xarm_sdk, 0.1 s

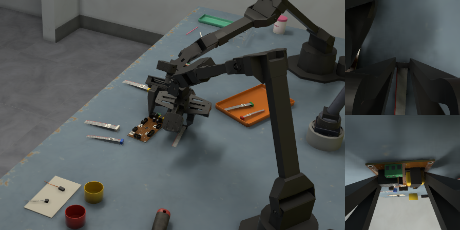R 475 90 18, 14 75 -65, -98 19 1, 46. L 391 100 20, -1 -38 -92, -100 2 0, 16. Camera 107 1370 857, 21 -82 -53, -95 -29 8
right.set_servo_cartesian([474.9, 90.4, 18.1, 179.5, 49.8, -101.3])
right.set_gripper_position(587)
left.set_servo_cartesian([390.9, 99.9, 19.5, 179.7, -22.6, -90.9])
left.set_gripper_position(204)

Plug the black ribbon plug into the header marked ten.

right.set_servo_cartesian([474.9, 90.4, 18.1, 179.5, 49.9, -101.4])
right.set_gripper_position(457)
left.set_servo_cartesian([396.7, 104.1, 37.9, 179.5, -22.8, -91.8])
left.set_gripper_position(76)
